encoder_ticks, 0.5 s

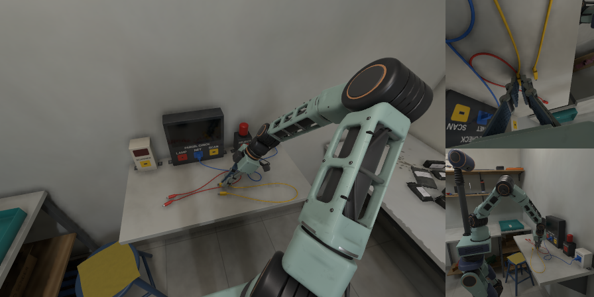R joints 53 49 40 111 3 35 -103, 484 -21 36, 9 51 -85, -98 19 0, 8. Torso joints 399. Base. Camera 1 115 682, 72 -18 -67, -24 -97 0
2650,2603,2507,3310,2077,2445,873,8,399,0,0,2048

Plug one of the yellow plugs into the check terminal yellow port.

2682,2593,2532,3239,2143,2583,929,0,399,0,0,2048
